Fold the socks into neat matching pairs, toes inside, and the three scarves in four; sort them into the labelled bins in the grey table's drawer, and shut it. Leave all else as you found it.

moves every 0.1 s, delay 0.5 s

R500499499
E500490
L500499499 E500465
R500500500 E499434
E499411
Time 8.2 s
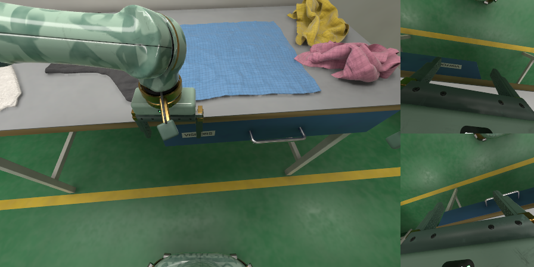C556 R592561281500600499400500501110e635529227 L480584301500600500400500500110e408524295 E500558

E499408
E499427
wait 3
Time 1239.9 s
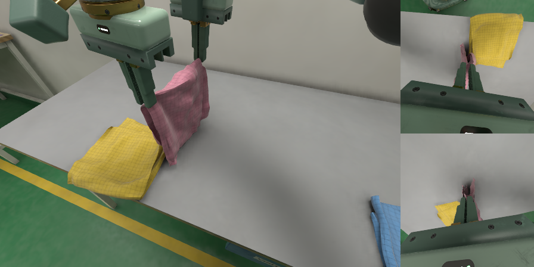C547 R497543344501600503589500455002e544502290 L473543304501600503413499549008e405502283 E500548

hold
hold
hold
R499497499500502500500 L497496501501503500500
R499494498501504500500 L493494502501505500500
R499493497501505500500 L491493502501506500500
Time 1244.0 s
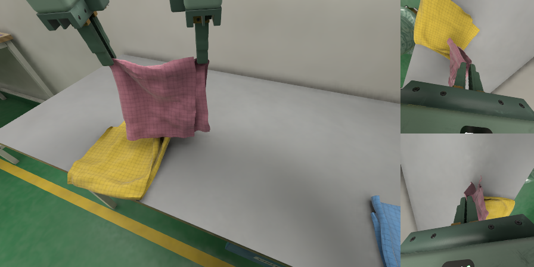C547 R498536328506599516506516401002e558494286 L451536328507598516500484599008e394514283 E500548

hold
hold
hold
hold
hold
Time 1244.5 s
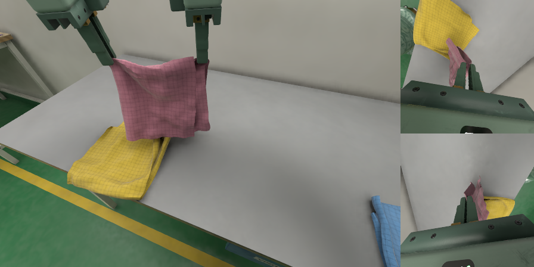C547 R498536328506599516506516401002e558494286 L451536328507598517499483599008e394514283 E500548

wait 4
R501499500 L501499499 B499502499
B499503498
R501499500 L501499499 B499503498
R502499501 L502500500 B499504498
R503499501500499500500 L502500500500499501500 B499505497
R502499500 L502499500 B499505496
R502500501 B498505496
R503500502501499500500 L503499500500499500500 B498506496
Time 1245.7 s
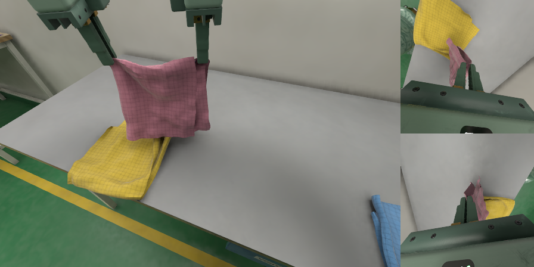C547 R498536329506599516506516401002e559494286 L452536328507598517499483599008e395514283 E500548

R503499501 L503499500 B498508496
R503499501500499500500 L503499500 B497508495
R503499502 L503499500500499499500 B497508495
R504499502500499500500 L505499500 B497509494
R504500503 L504500501500499500500 B497510494
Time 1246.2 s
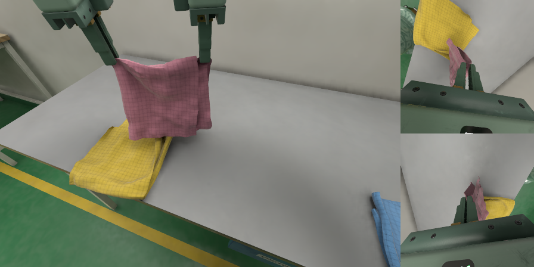C547 R499536330506599516507516401002e559494286 L453536328505598517498483599008e396514284 E500548

R504500503500499500500 L503500501500498500500 B497511494
R504499503500499500500 L504499500 B497511493
R504499503500498500500 L505499500500499500500 B497511492
R505499503 L505499501500498500500 B496512492
R505499503501499500500 L505499501 B496513492
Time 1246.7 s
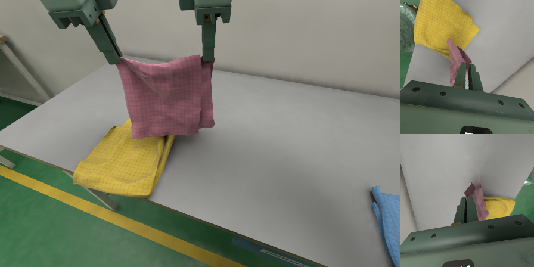C547 R501536331505599516510516402002e560494286 L455536329506598516497484599008e397513285 E500548

R504499503501498500500 L504499501501499500500 B496513492
R505499504 L505500501501498500500 B496513492
R505500504500499500500 L506500501500498500500 B496514492
R505499504500498500500 L506499501 B496514491
R505499504 L505499501500498500500 B496515491
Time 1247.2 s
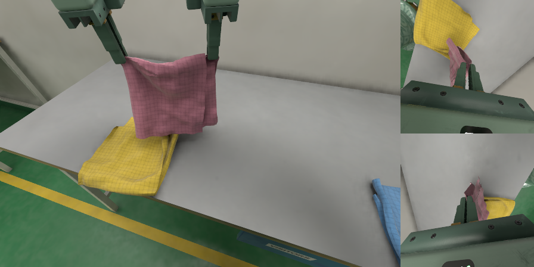C547 R504536333505599516512516402002e562495286 L457536330505598517493484598008e399512285 E500548

R506499504500498500500 L506499502 B496515491
R505499505 L506499502500498500500 B495515490
R505499505500498500500 L506499501500498500500 B495515490
R506499504501498500500 L506499501500498500500 B495516490
R506499505501498500500 L506499502500498500500 B495516490
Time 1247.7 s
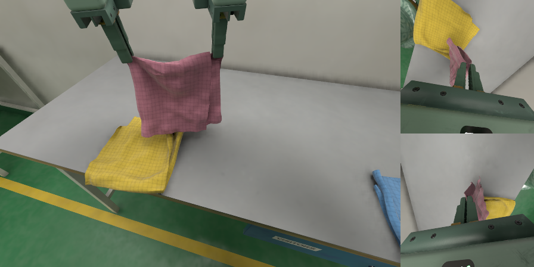C547 R506536336504599517515516402002e563495286 L460536331505598517491483598008e402512287 E500548

R505500505500498500500 L506500502500498500500 B495516490
R506499505500498500500 L506499502501498500500 B496516490
R506499505 L506499502501498500500 B496516490
R505499506500499500500 L506499502500498500500 B495517490
R506499505500498500500 L506499502500498500500 B495517490
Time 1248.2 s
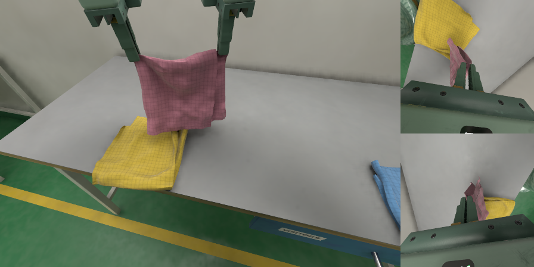C547 R509536339504598517519516403002e565496286 L463536332504598517487484598008e405511288 E500548

R505499505501498500500 L506499501 B495516489
R506500506501498500500 L507499502500498500500 B495516489
R506500506500498500500 L507500502500498500500 B495516490
R505499505500498500500 L505499502500498500500 B495516490
R504499505500498500500 L505499502500498500500 B495516490
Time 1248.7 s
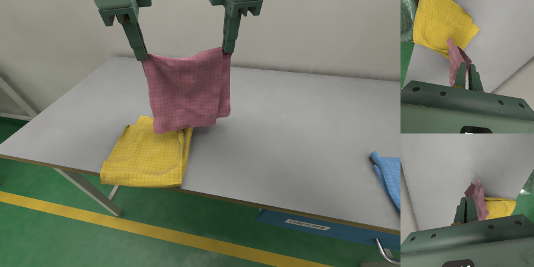C547 R512536342503599517522515404002e565496286 L467536334503598517483484597008e409510289 E500548

R506499505500498500500 L506499502500498500500 B495517490
R505499505501498500500 L506500503500498500500 B495516490
R504499505 L505500503501498500500 B496515490
R505499505500498500500 L506499502501498500500 B496515491
R505500506 L505499502 B495515491
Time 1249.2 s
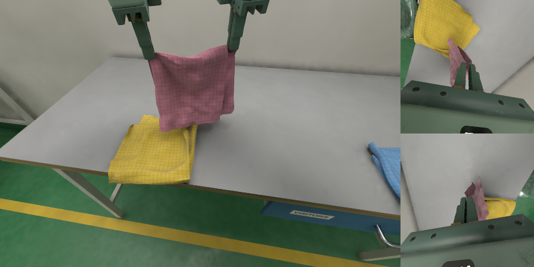C547 R516536345503599517526516405002e566497287 L470536335502598517479484596008e413509290 E500548

R504500505500498500500 L505499502500498500500 B495515491
R504499504 L506499501500498500500 B496515491
R505499505501499500500 L505499502 B496514491
R504499505500498500500 L504500503500498500500 B496513491
R504499505500498500500 L505499502 B496513492
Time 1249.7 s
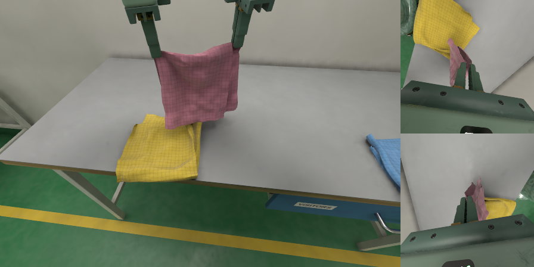C547 R518536349502599517530516406002e565498287 L473536337502598518476483596008e416508291 E500548

R504499504 L505499501500499500500 B496513492
R503499504501499500500 L503499502500499499500 B496512492
R503499504 L504499502500498500500 B497512493
R504499504500499500500 L505499501 B497511493
R503499504500498500500 L504500502501499500500 B497510493
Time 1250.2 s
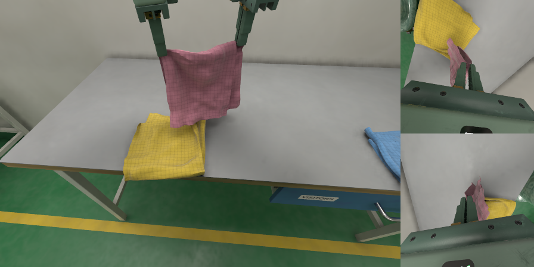C547 R521536352501599517533516407002e565499288 L476536339501598518472483595008e420508291 E500548

R503499503 L503499501 B497510494
R502499503500499500500 L503499501500499500500 B497510494
R501500503 L502499501500498500500 B497509495
R502500503500499500500 L503499501 B497508495
R503499502 L503499501 B498507495
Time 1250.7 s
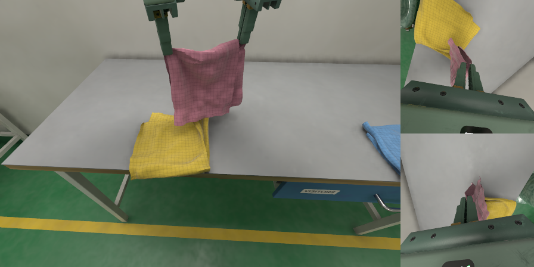C547 R522536355501598517535516408002e565499288 L478536340501598517470484594008e423508292 E500548

R503499501500499500500 L502499501500499500500 B498507496
R502500502 L502499501 B498506496
R501499502 L502499500 B498505496
R502499501501499500500 L502499500 B499505497
L502499500500499500500 B499504498
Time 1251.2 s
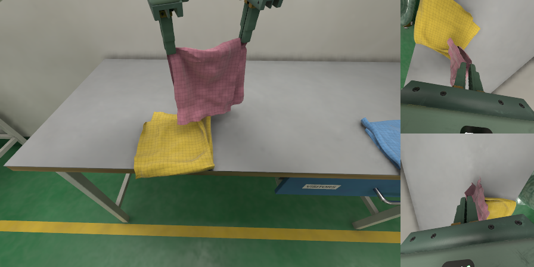C547 R524536357500599517537516409002e563500289 L480536341500598518468483593008e425507292 E500548

R500499501 B499503498
L501499500 B499503498
hold
R500499500
hold
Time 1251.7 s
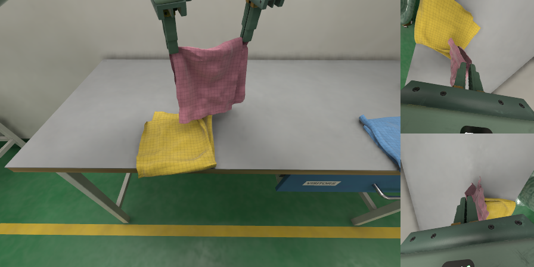C547 R525536358500598518539516409002e563500289 L481536342500598518467483593008e426507292 E500548

hold
hold
hold
R500499498500502501500 L500499501500502500500
R500499496501504501500 L499499503501504501500
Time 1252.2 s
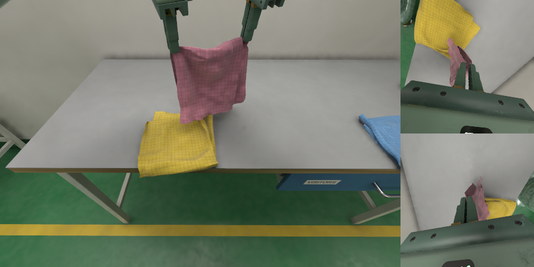C547 R525536358500598518539516409002e563500289 L481536342500598518466483593008e427507292 E500548

R501499495501506501500 L499500504501506502500
R501499494501507501500 L499500505501506502500
R500499494501507502500 L499500506502507501500
R500499493501508502500 L499499506502508501500
R501499493501509502500 L499499507502508502500
R501499493501509502500 L499499507502508502500
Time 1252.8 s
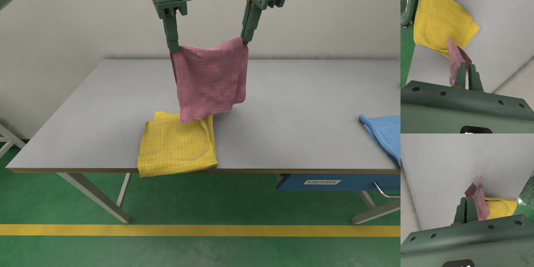C547 R525536357500598519535517408002e565500289 L481536343500598518471483594008e428508293 E500548

R501499492501509502500 L499499507501509502500
R501499492501509502500 L498500507501509502500
R500498492501509502500 L498499507502508502500
R500498493501509502500 L498499507502508502500
R501499493501508502500 L499500507502508502500
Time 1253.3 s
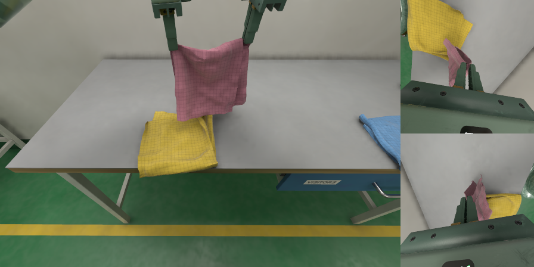C547 R525536354500598521520521404002e571499288 L480536347500598521485479597008e429510294 E500548

R501500493501508502500 L499500507502508502500
R501499494501508502500 L499499506502507502500
R500499494500507502500 L499499505502506501500
R500499494500506501500 L499499505501506501500
R501499496501505501500 L499499504501505501495
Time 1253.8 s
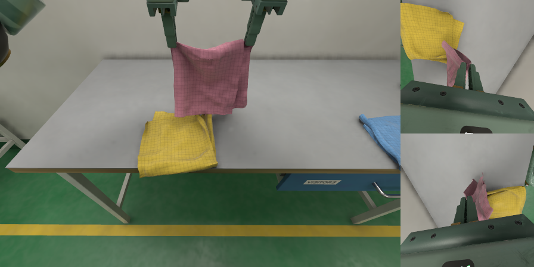C547 R526536351500597524502524403002e576499286 L479536352500597523502477597008e431513295 E500548

hold
R500499498500501500500
hold
hold
hold
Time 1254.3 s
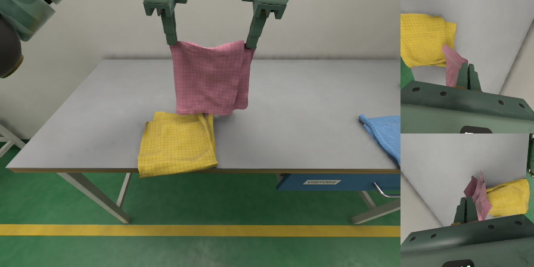C547 R526536348500597525488525404002e579499285 L479536355500597526515475596002e433514295 E500548

hold
hold
hold
hold
hold
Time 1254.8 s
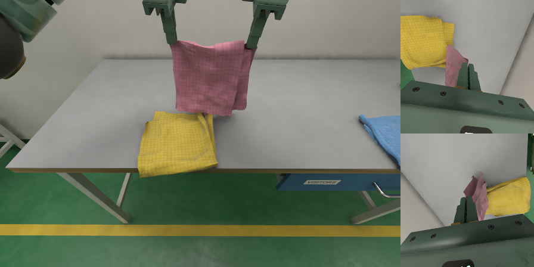C547 R526536348500597526487526404002e579499285 L479536356500596526516474595001e432514295 E500548

R500504499 L500504499
R499508499501499500500 L499508498
R499510499 L499510497501500500500
R499510498501499500500 L499510496501499500500
R499509496501499500500 L499509494
R499508494 L499508492
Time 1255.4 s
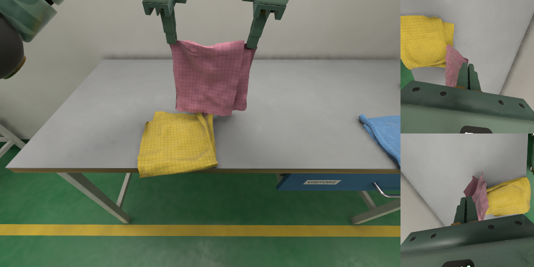C547 R526536348500597526487526404002e579499285 L479536356500596526516474595001e432515296 E500548

R498507490501500500500 L498508488501500500500
R498507486 L498507485501499500500
R498506483501499500500 L498506483
R498506482 L498506482
R498507482 L497507481500499500500
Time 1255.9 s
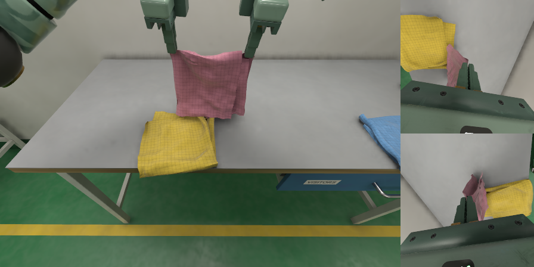C547 R525542347500596527489527404002e582502286 L478542354500596527515473595001e427518296 E500548

R498508482 L497508482
R498509483500499499500 L498508483
R498509484 L499509483500500499500
R498509485 L498509484
R499509486 L498509485
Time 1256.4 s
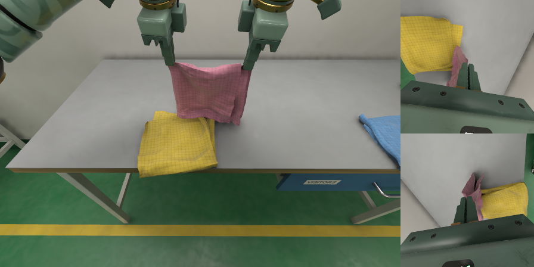C547 R524546339499596529490529405002e587503285 L477546345499596529514471595001e419520295 E500548

R499509486 L499509485499499500500e493506499
R499509486 L498509486
R499509487 L498509487
R499508488 L499508487
R499508489500499500500 L499507488
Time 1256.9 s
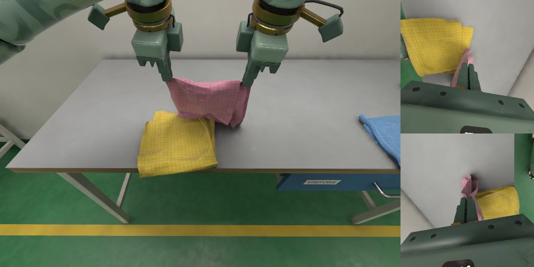C547 R523551330500596530491529405002e590505284 L476551336500596530513471595001e412522294 E500548

R499507490 L499507489
R499506491 L499507491
R499505492 L499505493
L500503495
L500500498500499500500
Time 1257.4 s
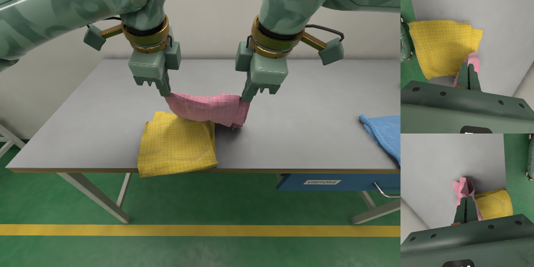C547 R523557324500596530491529405002e592508284 L475556329500596529512471595001e409524293 E500548

hold
R500500499
hold
hold
hold
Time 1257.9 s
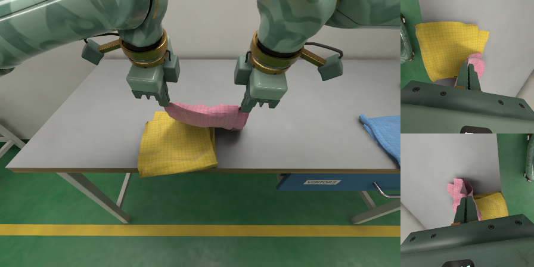C547 R522559320499596530492529405002e593509284 L475560326500596529512471595001e407525292 E500548

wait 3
R500500496 L500501496
R499502493499500499500 L499503492
R499504491 L499504490
R499505489499500500500 L499505490499500500500
R499505489 L499505489
R499506488499500500500 L499506488499500500500
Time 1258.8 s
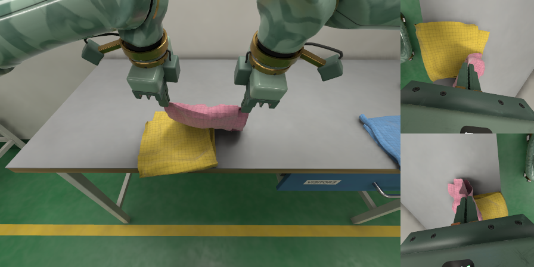C547 R522560320499596530492529405002e593509284 L475560325500596529512471595001e407525292 E500548

R498506488 L498507488499500500500
R498507488499500500500 L498508488499500500500
R498508487498500500500 L499508487499500500500
R499509487 L499509487499500500500
R499510486499500500500 L499509487499500500500
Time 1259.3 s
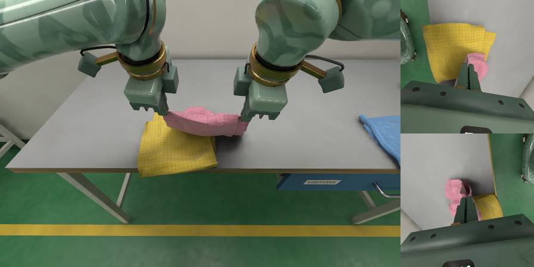C547 R522563314500596528492528404002e593510284 L474563320500596528512472595001e405525292 E500548

R499511487498500500500 L499510487498500500500
R498511487 L499511487
R498512487498500500500 L498512487498500500500e497510500
R499512488 L498513488
R499512489499500500500 L499513489499500500500
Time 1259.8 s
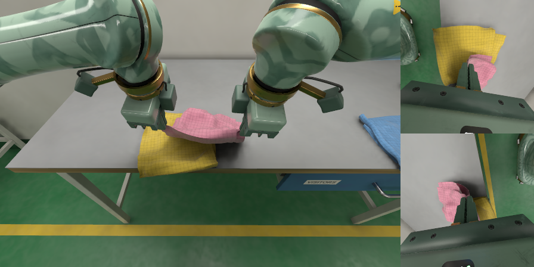C547 R521568307500597526492526404002e594512285 L474568313500596526512474596001e403527291 E500548

R499513490498500500500 L499512490499500500500
R499513491 L499511491498500500500
R499513493499500500500 L499511493
R499513494499500500500 L500510494499500500500
R500512494499500500500 L500509494499500500500
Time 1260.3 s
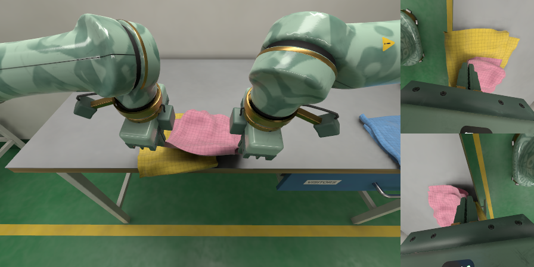C547 R520575301500597523492523403002e593516287 L473575306500597524512476596001e402531291 E500548

R500511495499500500500e498502501 L499509495499500500500
R500511496499500500500e498502501 L499508496499500500500
R499510496499500500500e498506502 L500507496499500500500
R500509497 L500507497499500500500
R500508498499500500500 L500505498
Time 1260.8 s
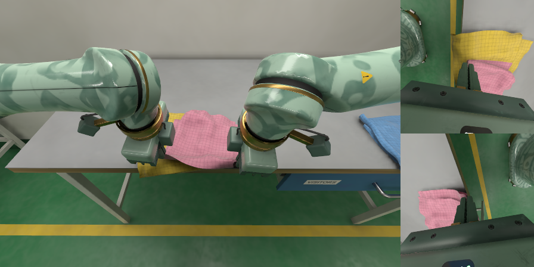C547 R520582297500598521492521402002e592520288 L473581303500598521512479597001e401535291 E500548

hold
R500501499 L500500499
hold
hold
L499500497
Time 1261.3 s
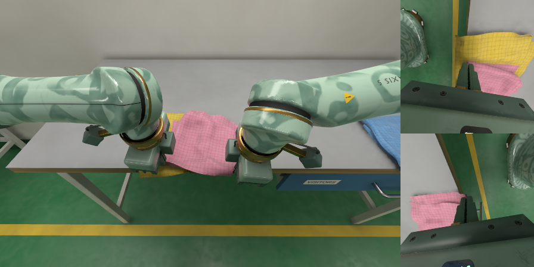C547 R520588296500598519492519402002e592523289 L472586301500598520512480597001e401538291 E500548

L499500494
L499500492
L499500492
L499500492
L499500493499500500500
L499500496
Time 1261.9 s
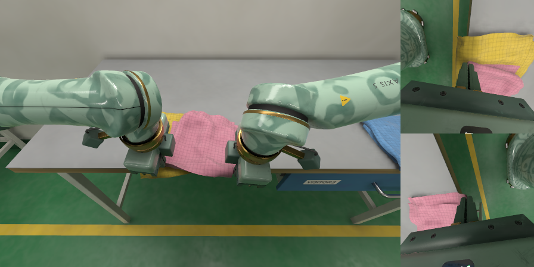C547 R520589296500598519493519402002e592523289 L472586300500598520512480597001e400538290 E500548

hold
hold
R500499498500500500511 L500500498500500500511
R500499496500500500515 L500499496500500500515
R500499495 L500499495
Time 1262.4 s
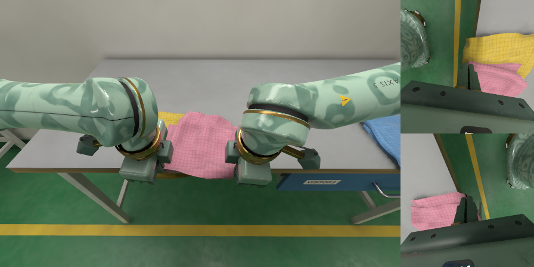C547 R520589296500598519493519402002e592523289 L472586297500598519512481597001e400537290 E500548

R500499495500500500507 L500499495500500500507
R500499496 L500499495
R500499496 L500499495
hold
R500500498
R500500497 L500500498
